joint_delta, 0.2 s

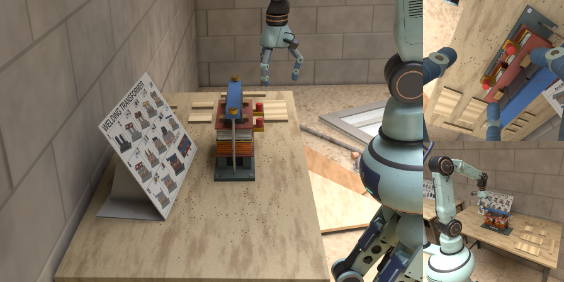R joints 15 -7 117 2 62 -5, 330 -87 287, 1 -1 -100, 98 -18 1, 89, tips 0 -53 147, 46 26 146, -46 26 146. Torso joints 289. Base. Camera 655 1386 802, -8 -90 -43, -99 11 -4

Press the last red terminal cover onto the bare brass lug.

R500500498500505501501t500501500i501500500m500500500
